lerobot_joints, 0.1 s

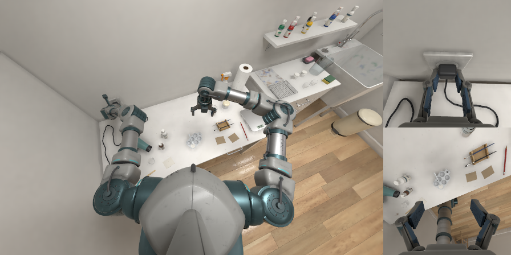R joints 90 24 -82 102 -89 97 -102, 452 -41 342, 0 0 -100, 0 -100 0, 96. L joints 81 6 119 65 -30 -40 -92, 627 619 147, 70 32 -64, 40 -92 -1, 35. Torso joints 439. Base. Head 2 64. Camera 60 9 972, 44 2 -90, 4 -100 0
{"right_j1.pos": 90.5, "right_j2.pos": 24.1, "right_j3.pos": -82.3, "right_j4.pos": 101.7, "right_j5.pos": -88.7, "right_j6.pos": 97.4, "right_j7.pos": -102.3, "right_grip.pos": 100, "left_j1.pos": 81.1, "left_j2.pos": 5.6, "left_j3.pos": 119.3, "left_j4.pos": 65.1, "left_j5.pos": -30.0, "left_j6.pos": -40.4, "left_j7.pos": -92.3, "left_grip.pos": 36, "t1.pos": 439.4, "forward.pos": 0.0, "left.pos": 0.0, "turn_left.pos": 0.0, "pan.pos": 2.4, "tilt.pos": 63.7}

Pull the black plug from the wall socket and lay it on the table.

{"right_j1.pos": 90.5, "right_j2.pos": 24.3, "right_j3.pos": -82.2, "right_j4.pos": 102.0, "right_j5.pos": -88.6, "right_j6.pos": 97.4, "right_j7.pos": -102.3, "right_grip.pos": 100, "left_j1.pos": 81.6, "left_j2.pos": 4.0, "left_j3.pos": 119.1, "left_j4.pos": 69.3, "left_j5.pos": -29.2, "left_j6.pos": -42.6, "left_j7.pos": -93.5, "left_grip.pos": 0, "t1.pos": 439.4, "forward.pos": -0.2, "left.pos": -0.2, "turn_left.pos": 0.0, "pan.pos": 2.4, "tilt.pos": 63.7}
